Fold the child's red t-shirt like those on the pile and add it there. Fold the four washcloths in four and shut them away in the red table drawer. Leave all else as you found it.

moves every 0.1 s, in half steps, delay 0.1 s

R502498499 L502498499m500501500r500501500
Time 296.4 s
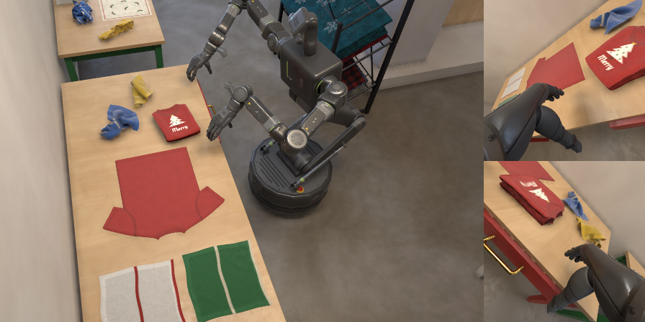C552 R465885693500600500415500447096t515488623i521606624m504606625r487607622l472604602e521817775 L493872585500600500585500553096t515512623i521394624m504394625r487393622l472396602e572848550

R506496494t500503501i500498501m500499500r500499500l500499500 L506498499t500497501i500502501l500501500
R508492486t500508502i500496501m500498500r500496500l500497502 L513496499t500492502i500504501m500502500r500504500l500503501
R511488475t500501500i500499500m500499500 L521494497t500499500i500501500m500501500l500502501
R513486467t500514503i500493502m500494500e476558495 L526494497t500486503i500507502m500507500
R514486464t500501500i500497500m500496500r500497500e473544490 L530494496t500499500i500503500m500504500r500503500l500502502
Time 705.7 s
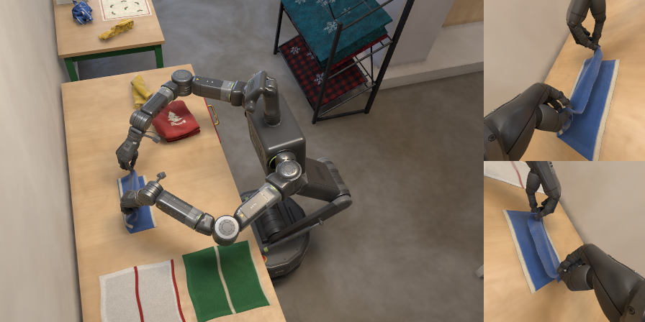C552 R401880534500600500441500419000t516549621i523555626m503553625r488548622l473550609e450837625 L411883486500600501591500459000t516453621i527443625m503442626r488446622l472446609e503846440

R520526507503500498500 L517516502497500495500
R519528505505500497500 L515518503496500493500
R517526506505500497500 L515518503496500493500
R514522504505500497500e499502498 L513516502496500493500
R509518504e499500498 L511512498
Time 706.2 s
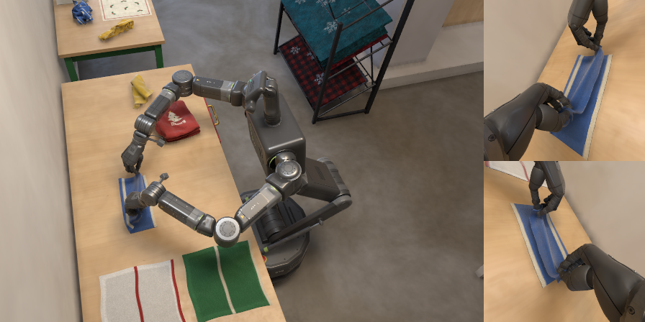C552 R405887536502600503441504420000t516549621i523555626m503553625r488548622l473550609e450839626 L415888487504600498591495458000t516453621i527443625m503442626r488446622l472446609e503847440

R504508502502500499500 L506504499
R504502502
hold
hold
hold
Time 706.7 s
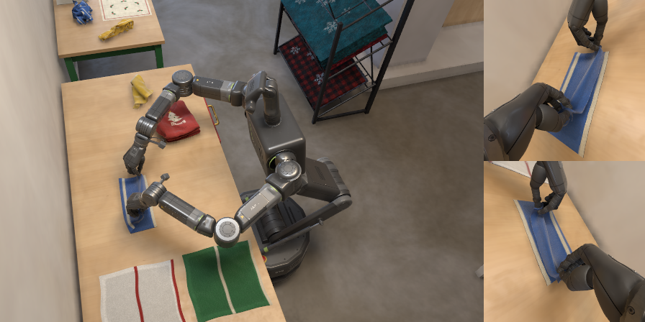C552 R406889536503600504441505420000t516549621i523555626m503553625r488548622l473550609e450839626 L416889487506600497591494458000t516453621i527443625m503442626r488446622l472446609e503848440

R501500502 L502498499499498498500
R504504502498500501500 L504500500498498497500
R506508503 L507500500497500495500
R509512504498500504500 L507500500497500495500
R509512504496500505500 L507500500497500495500
R509512504 L507502500497500495500
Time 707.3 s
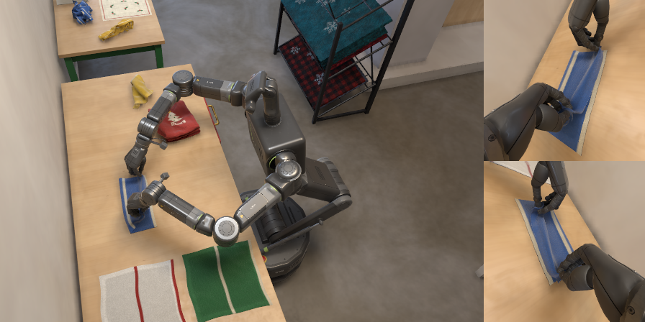C552 R407891536501600502441503420000t516549621i523555626m503553625r488548622l473550609e450840627 L417890487509599496591490459000t516453621i527443625m503442626r488446622l472446609e503847441

R508510502497500502500 L507502500497500495500
R505508501 L507500500
hold
hold
hold
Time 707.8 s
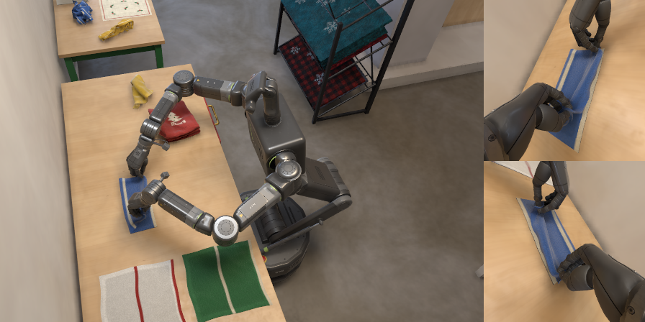C552 R408893536500600500440500420000t516549621i523555626m503553625r488548622l473550609e451842629 L418890487512599494590487459000t516453621i527443625m503442626r488446622l472446609e502847441

L503498498498498497500t503476487i493518492m501511495
L505498497497500495500t501490496i494510496m501506497r500498500l500497500
L507498496498500492500t500508502i496501499m501499499r500493500l500493500
L509498495498500492500t500513504i498499500m501499500r500494499e495488503
L509496495496500493500t501519503i498494500m501495499r500490499l500491500
L508494498497500495500t501513503i498495501m500498500r500496500l500496500
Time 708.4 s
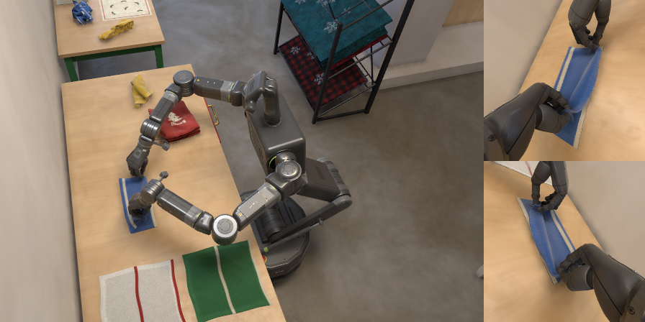C552 R408894536500600500440500420000t516549621i523555626m503553625r488548622l473550609e451842629 L420891486517598493589481459006t515462624i522442625m504440625r488440622l472440609e501845442

L507496500497500495500t500509500i499493500m500493500r500494500l500492500
L508496498497500495500t500501500i500498500m500498500r500499500l500497500
L508496498497500495500t500504500i500494500m500493500r500494500l500493500
L508494498497500495500t500501500i500498500m500498500r500498500l500498500
L510496497499500494500t500506500i500493500m500493500r500493500l500493500
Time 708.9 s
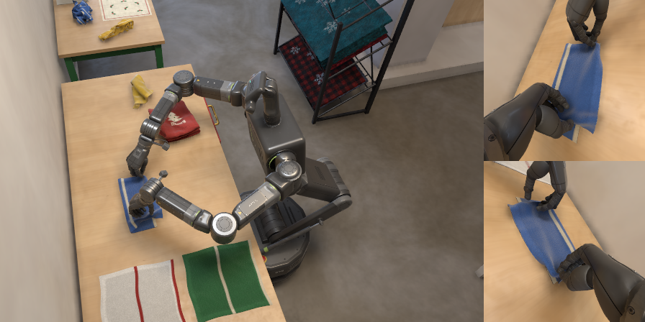C552 R408893536500600500440500420000t516549621i523555626m503553625r488548622l473550609e451842629 L421890486521597490589477460024t515473625i521434625m504434625r487434622l472432609e500844443

L510494497499500494500t500501500i500499500m500499500r500499500l500499500
L510496497497500495500t500506500i500494500m500494500r500494500l500494500
L508494498497500495500t500502500i500499500m500499500r500499500l500499500
R503498501 L508496498497500495500t500507500i500493500m500493500r500493500l500493500
L508494498t500510500i500491500m500491500r500491500l500491500
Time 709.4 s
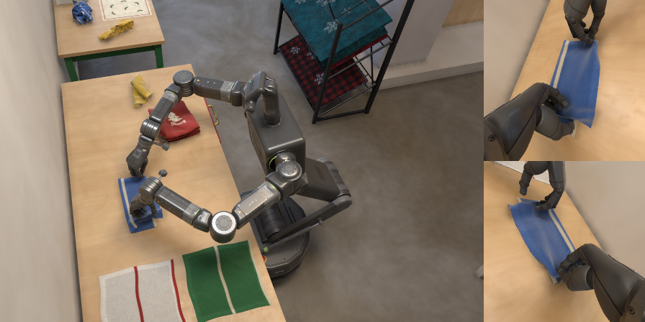C552 R408893536500600500441500420000t516549621i523555626m503553625r488548622l473550609e451842629 L423889485526596488587472460036t515479625i521428626m504427625r487427622l472425609e500843443

L508496498498500497500
hold
hold
hold
hold
L504494500501498506500t500499500m500501500
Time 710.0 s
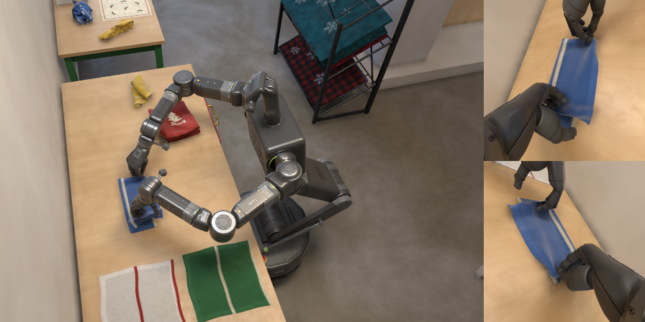C552 R408893536500600500441500420000t516549621i523555626m503553625r488548622l473550609e451842629 L424889484528595487587469461055t515488625i521419625m504418625r487418622l472416609e500842443

L509488499504494511500t500497500i500502500m500502500r500502500l500502500
L515482498507488519500t501493500i500503500
L520480498508486525500t500498500i500502500m500502500r500502500
L521480500509484527500t500495500i500503500m500502500r500502500l500502500
L521482500509484527500t501487498i500507499m500505499r500504500l500503500
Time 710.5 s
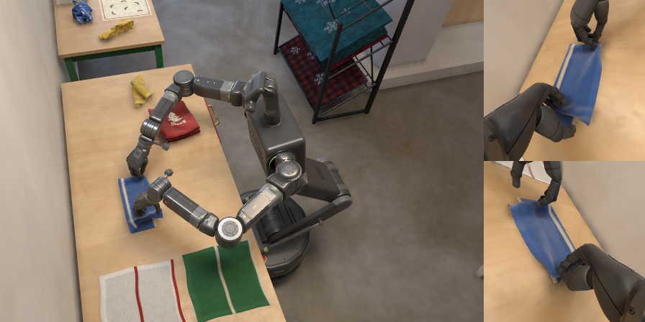C552 R408893536500600500441500420000t516549621i523555626m503553625r488548622l473550609e451842629 L426886484515599493593483467048t515484625i521421626m504420625r487420622l472418609e505843438

L519484501509484527500t500499500i500501500m500501500r500503500
L522488501509486527500t500492499i500505500m500504500r500504500l501503500
L520492502509486527500t499504500i500500501
L520494502507484528500t500501500i500502500m500502500r500503500l500502500
L521498504505484529500m500502500l500502500
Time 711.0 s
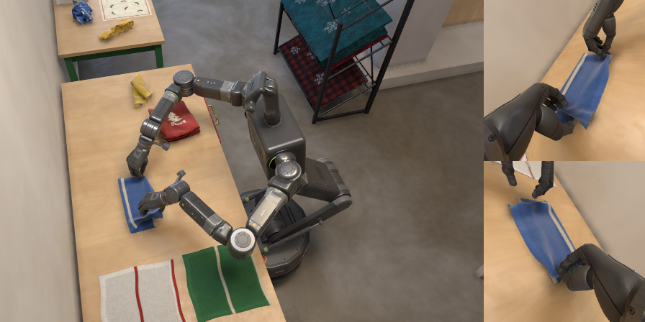C552 R408893536500600500441500420000t516549621i523555626m503553625r488548622l473550609e451842629 L430883485492600501597508479036t515477624i521426626m504426625r487425622l473422609e516846429

L522500506503482529500t500500501i500502499m500503500r500503500l500502500
L521504508502482527500t500497500i500503500m500501500r500502500l500503500
L522508510502482527500t501489498i500507499m500502499r500503500l500503500
L522510510500482528500t500498499i501500500m500501500e520530498
L522512510500482528500t500491498i500503499m500504499r500503500l500503500
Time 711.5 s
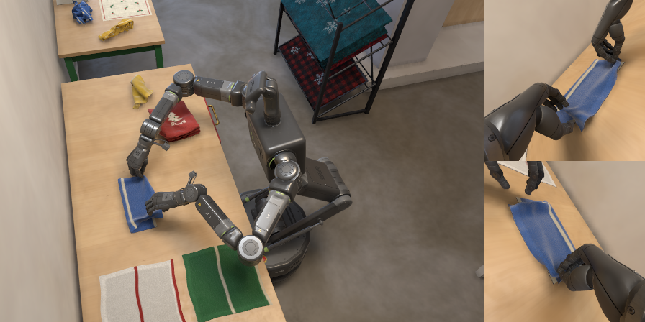C552 R408893536500600500441500420000t516549621i523555626m503553625r488548622l473550609e451842629 L434885487466594500594534495027t516472623i521432625m504428625r488429622l472427609e526855426

L519512509500482528500t499503501i500500501m500501501l500502500
L517516509502482527500t500500501i500501500r500502500l500503500
L512516509500482528500t501490498i500507499m500503500
L508516507501482525500t500501500i500501500m500501500r500501500l500502500
L505516504499488519500t500496499i500503500m500502499r500501500
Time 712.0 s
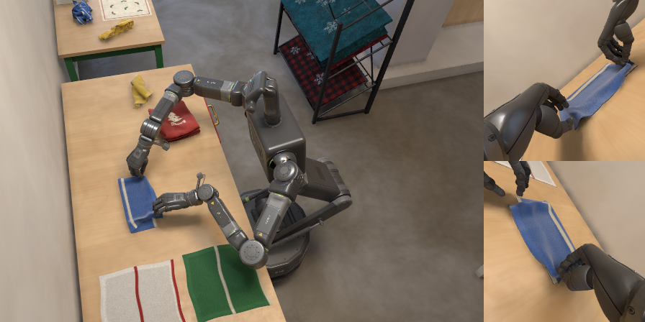C552 R408893536500600500441500420000t516549621i523555626m503553625r488548622l473550609e451842629 L437888488446584494584554510018t516467623i521435624m504432625r488432622l472430609e529866428

L504518502498496513500t499506502i500498501m500502500r500501500
L500520500498500508500t500501501m500501500
L500522500498500508500t500495499i500502499m500502500
L499520498t500502500i500499500m500501500
L500516500499500505500i500499500
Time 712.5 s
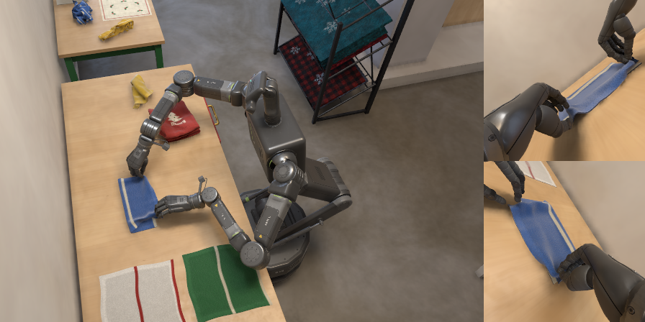C552 R408893536500600500441500420000t516549621i523555626m503553625r488548622l473550609e451842629 L437894488440579492579561511018t515468623i521435625m504434625r488433622l472431609e531871430

hold
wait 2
L500498500
hold
L499498503t500501500i500499500m500499500r500499500l500499500
L499496505
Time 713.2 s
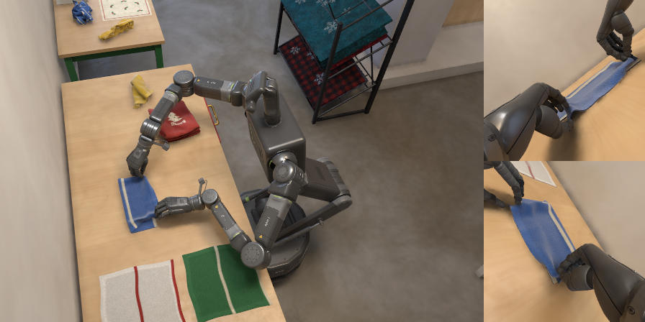C552 R408893536500600500441500420000t516549621i523555626m503553625r488548622l473550609e451842629 L436895488439579492578562511024t515473624i521433625m504434625r488433622l472431609e531872430

L495496507499500503500t500503500i500497500m500497500r500497500l500497500
L491496508500500504500e490500506
L488496507500500504500t500503500m500497500r500498500e488500507
L489496504500500504500i500499500e490500506
L488498503
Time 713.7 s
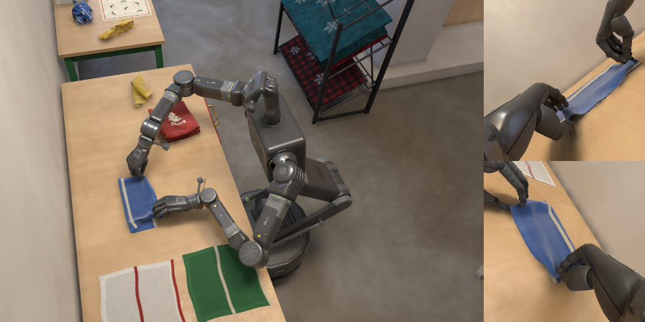C552 R408893536500600500441500420000t516549621i523555626m503553625r488548622l473550609e451842629 L433894490437577492576564511031t515476624i521430625m504430625r488430622l472428609e529873431

L487498498
L485498497
L485498497
L486498496
L489498497
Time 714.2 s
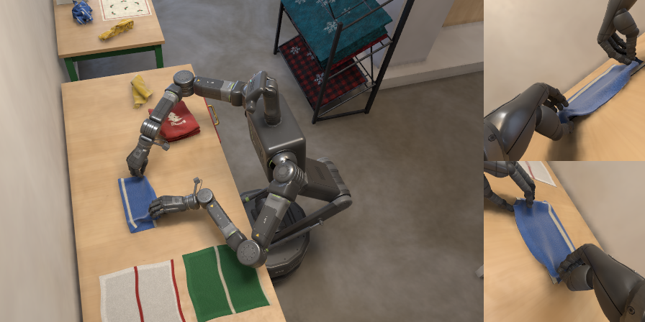C552 R408893536500600500441500420000t516549621i523555626m503553625r488548622l473550609e451842629 L430894489436577492576564511031t515476624i521430625m504429625r488429622l472428609e527873432

L495498499t501501501
L497498499
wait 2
Lt500502500
Lt500499500i500502500m500502500r500502500l500502500
L503500501t500495499i500501500m500501500r500505500l500505500
Lt500488497i500504499m500502499
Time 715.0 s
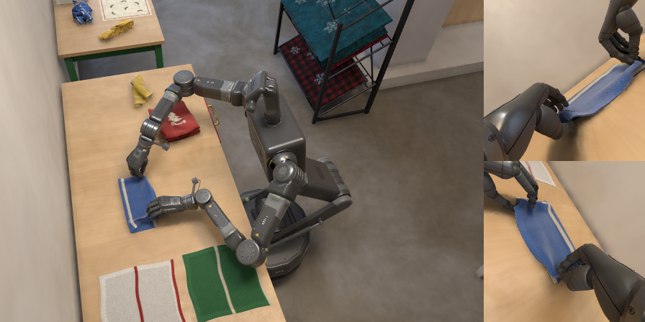C552 R408893536500600500441500420000t516549621i523555626m503553625r488548622l473550609e451842629 L429894489436577492576564511030t516476625i521431625m504430625r488430622l472429609e527873432

L504500500499500498500t501477493i500510497m500505498r500504500
L504498500t502476492i499512497m500506498
L505498501t503473488i499515496m500508498l500502500
Lt503481490i499512496m500508498r500502500l500503500
L505500501502500499500t503482491i500514496m500507499r500503500l500504500
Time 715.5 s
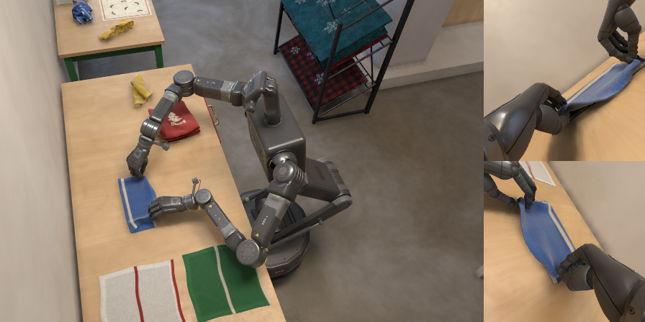C552 R408893536500600500441500420000t516549621i523555626m503553625r488548622l473550609e451842629 L429895489437577491576564510000t516453618i520439623m504437623r488435622l472433609e527872432

L504500500501500497500t503482491i500515495m500506499r500504500l501504500
L504500500t503481490i500516494m501507498r500504500l501504500
Lt503480489i499517494m501507498r500504500l500504500
L504498502i499518494m501508498r500503500
L505498501t503480488i499518493
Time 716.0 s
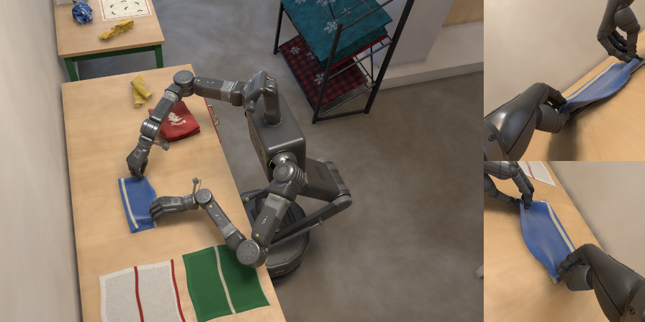C552 R408893536500600500441500420000t516549621i523555626m503553625r488548622l473550609e451842629 L430895489438578492577563511000t517452619i521439624m504440624r488441622l473439609e527872432

L505500501501500497500t503478488i499519493m500508497r500502500l500502500
Lm500508497r500502500
hold
Lt503477487i499520492m500509496r500502500l500501500
Lt503476486l500501500
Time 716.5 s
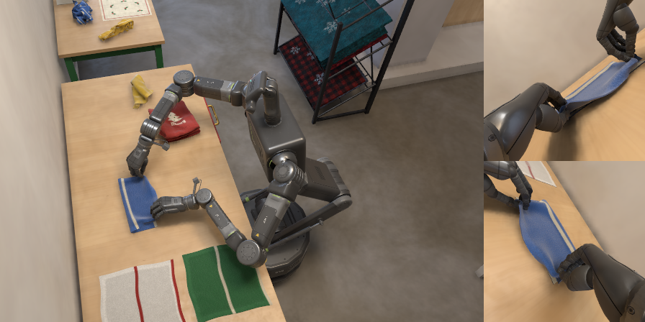C552 R408893536500600500441500420000t516549621i523555626m503553625r488548622l473550609e451842629 L430895489439579492578562511000t516452620i520440625m504441624r488444622l472442609e527872432

Lm500509496
Lr500501500l501501500
Li501521491m501509496
hold
R503494501 L501494497
R503492501 L501490495501500497500i504521492
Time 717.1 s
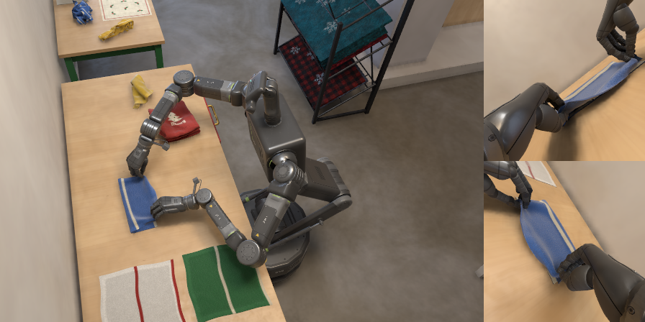C552 R408893536500600500441500420000t516549621i523555626m503553625r488548622l473550609e451842629 L430895489439579492578562511000t514452620i516440625m504442624r488446622l473443609e527872432

R500486500 L498484489500500496500
R500484500 L497480488500500493500
R498482501 L496480486500500493500m500509496
R498484501 L498480485502500492500l500501500
R498484501 L496480486502502492500
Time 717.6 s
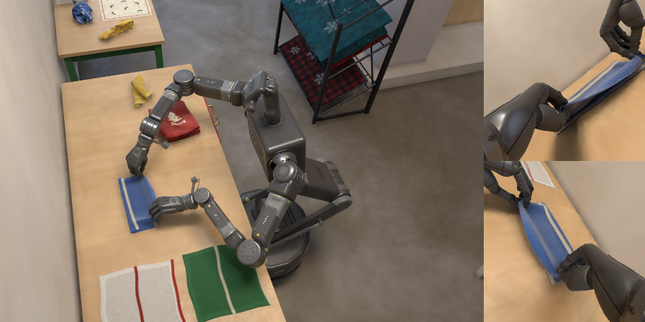C552 R408890536500600500441500420000t516549621i523555626m503553625r488548622l473550609e451841629 L430892486443582492581557511000t518451620i523440625m504443624r488446622l473444609e527868430

R498484501 L495480484501502490500t502476486i497521491r500501500
R497484502 L494480485499502491500e494470490
R495484503 L493480483499502491500
R495484503 L492480482499502491500m501508496
R494486501501500502500 L492480482499502491500
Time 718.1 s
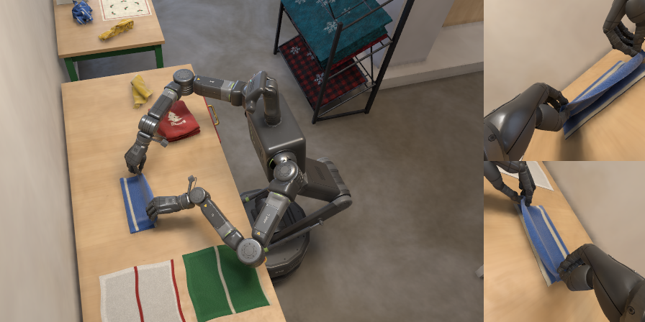C552 R407887536500600500441500420000t516549621i523555626m503553625r488548622l473550609e451840628 L428888484449586494585551509000t518451620i524440625m504443624r488447622l473444609e526863428

R493488504 L494484482500502493500
R494492506 L496488486501500495500
L500492488
R497498506
L501498490
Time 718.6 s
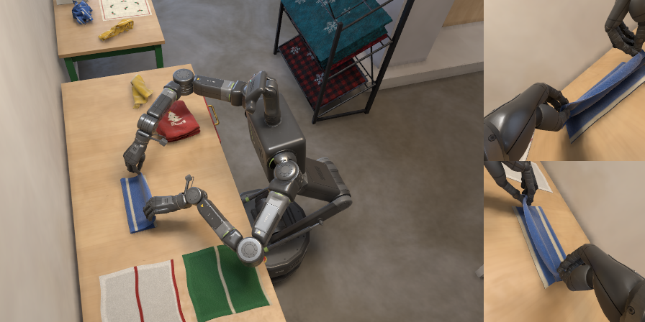C552 R406885535500600500441500419000t516549621i523555626m503553625r488548622l473550609e451839628 L427885482453588496588547508000t518451620i524440625m504443624r488447622l473444609e525859427

hold
hold
R495494507 L496492493499498498500
R490488506 L490482494500500496500
R484478505 L483472494499500491500
R480474502 L476466495498500489500
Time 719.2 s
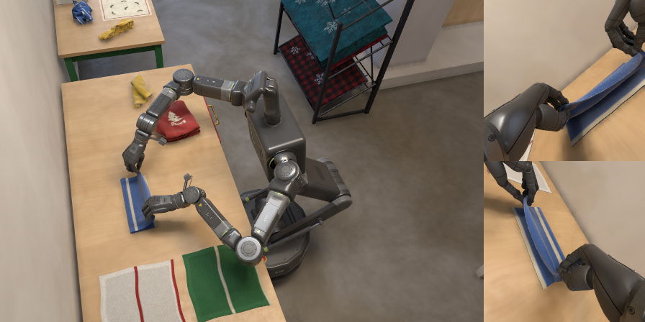C552 R405883535500600500441500419000t516549621i523555626m503553625r488548622l473550609e450838627 L425883482455589497589545508000t518451620i524440625m504443624r488447622l473444609e524858427

R477472500 L472464496500502488500
R474474499 L469466495500502488500
R475476496 L469468490500502488500t502476486
R474476495 L469472490499502487500
R471476494498500501500 L467472487499500487500e470466513
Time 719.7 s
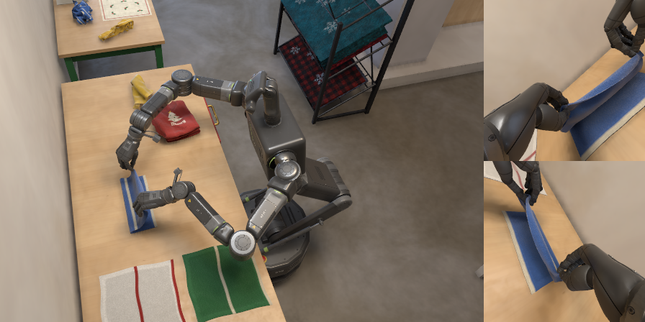C552 R399878534500600500441500420000t516549621i523555626m503553625r488548622l473550609e449836623 L418876481464593498593536506000t518451620i524440625m504443624r488447622l473444609e517852430

R468478493497500502500e495490480 L465474488501500486500i496522491l500501500
R465480495496500505500e495490480 L464476486502500487500m501509497
R464480493496500505500 L461478485500500488500m501509496r500501500
R463484492496500505500 L460482484500498488500t502476485
R463490492 L460486484499498487500t502475485i497523490m500509496
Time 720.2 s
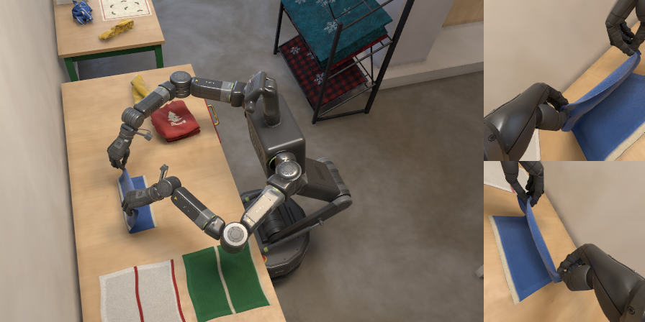C552 R390872531498600496441496419000t516549621i523555626m503553625r488548622l473550609e448834617 L408871478476597499597524506000t518451620i523440626m504444624r488447622l473445609e508844435

R464496493498500504500 L460492484500498488500
R464498493496500505500 L460494484499500491500
R464500493496500505500 L459498482500500493500
R466500494496500505500 L460498484499498494500
R472500496 L466496485499498494500
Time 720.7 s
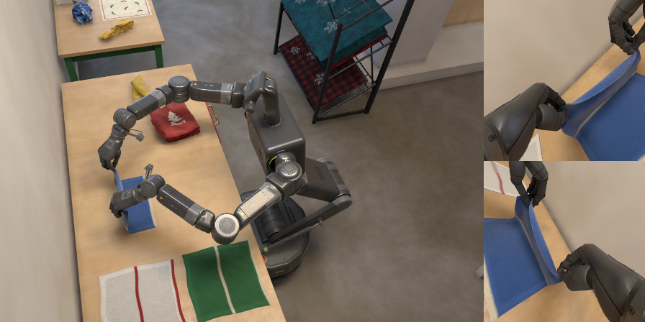C552 R381872528495600493441492419000t516549621i523555626m503553625r488548622l473550609e447835610 L399870475484599500598516506000t516450620i517439626m503444624r488448622l473445609e500841442

R478498499498502504500 L477496488
R488498500 L488498491
hold
hold
hold
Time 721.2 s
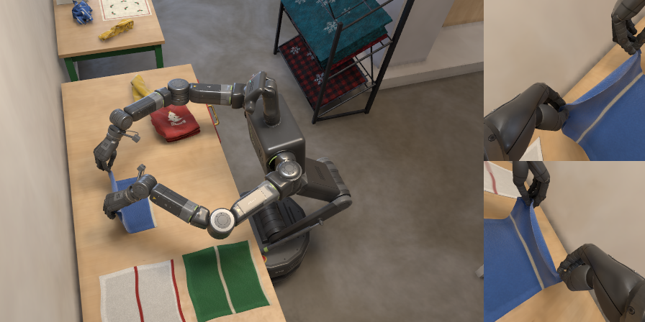C552 R378872527494599492441490420000t516549621i523555626m503553625r488548622l473550609e447836608 L395870474485599500599515506000t516450620i517439626m503444624r488448622l473445609e498840445

hold
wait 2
R507498508 L511500498
R515500510502500499500 L519500501499500503500
R523500512503500498500 L530500503499500505500e522506478
R529500513503500498500 L538500506498498508500e528506472
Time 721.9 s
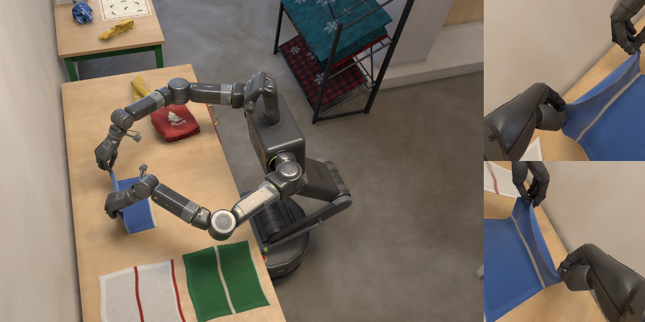C552 R380872527494600492441491420000t516549621i523555626m503553625r488548622l473550609e447835610 L398870475484599499598516506000t516450620i517439626m503444624r488448622l473445609e500841443

R534500515503500498500 L542502508499498510500e530508471
R534502515505500497500 L542506508499498510500
R531504514505500497500 L539506507499500510500
R530504515505500497500 L538506506499500510500
R531508514 L536508507500500512500
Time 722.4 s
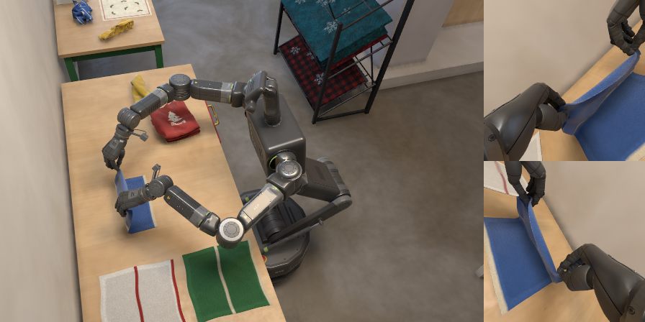C552 R387872530496600495441494420000t516549621i523555626m503553625r488548622l473550609e448835615 L406870478476597499597524506000t516450620i517439626m503444624r488448622l473445609e506843437

R531510514 L537514508498498513500
R531516514502500499500 L538520506499498514500
R530520515e504502523 L536524507499498514500
R529524513 L534526506499500514500
R526524513502500499500 L532526507497500515500
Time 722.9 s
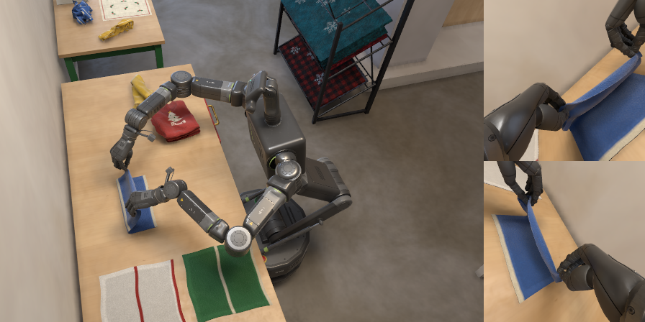C552 R396877532497600496441495419000t516549621i523555626m503553625r488548622l473550609e449836622 L414875480464593498593536506000t516450620i517439626m503444624r488448622l473445609e515850431

R523524512 L530526503499500514500
R520524511 L527526503499498514500
R519524509 L524526502499498514500
R518524511 L523528503498498513500e521524492
R518524511 L520528502498500513500
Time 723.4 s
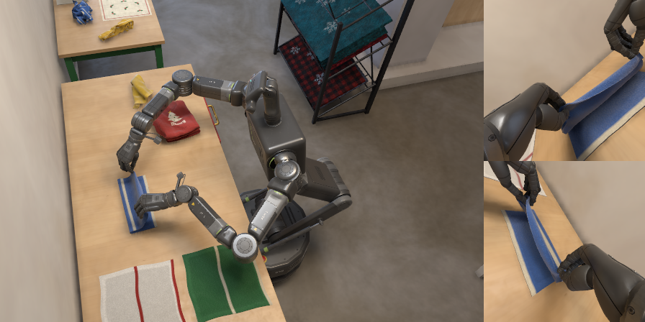C552 R400882534498600496441496419000t516549621i523555626m503553625r488548622l473550609e450838626 L420881482453588497588547506000t516450620i517439626m503444624r488448622l473445609e521857429

R515526510 L520528502498500513500
R512524509 L517526502498500513500
R512522509 L517524502498498513500
R511520507 L514522501500498512500
R510520508 L512522500500498512500
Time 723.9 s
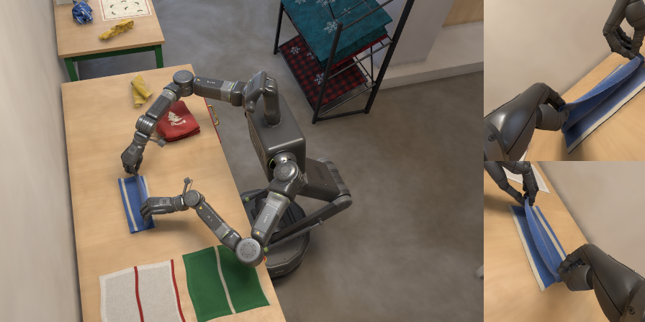C552 R403887535498600496441496419000t516549621i523555626m503553625r488548622l473550609e451840628 L423887483445584497583555505000t516450620i517439626m503444624r488448622l473445609e525862428

R508520507 L511520498499500510500
R506518506 L511520498499500510500
R505514504 L508514498
R503510505 L506512499499498505500
R503506505
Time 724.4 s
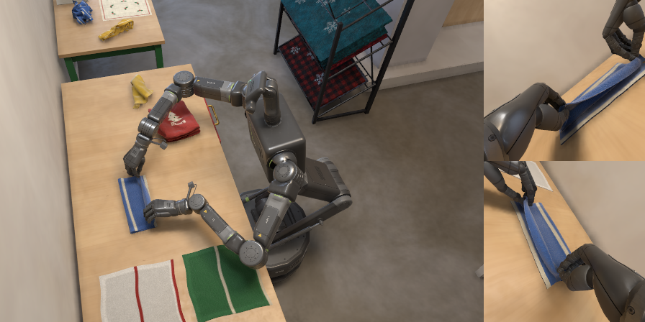C552 R405892535498600496441496419000t516549621i523555626m503553625r488548622l473550609e451843629 L424892483440580497579561505000t516450620i517439626m503444624r488448622l473445609e529868429

hold
L502498496501500502500
hold
hold
hold
